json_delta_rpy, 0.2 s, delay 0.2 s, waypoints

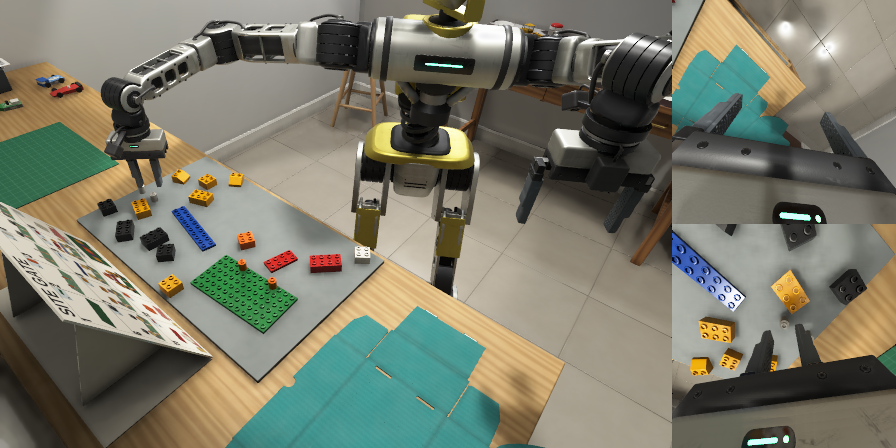R 238 -629 66, 0 0 -100, 25 -97 0, 31. L 499 157 286, 0 0 -100, 0 100 0, 110. Base. Camera 991 -116 661, -75 -7 -66, -13 99 3

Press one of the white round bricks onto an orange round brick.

{"right": {"position": {"x": 1.4, "y": -0.1, "z": -11.7}, "rotation": {"roll": -0.1, "pitch": 0.0, "yaw": 0.1}}, "left": {"position": {"x": 0.0, "y": 0.0, "z": 0.1}}}
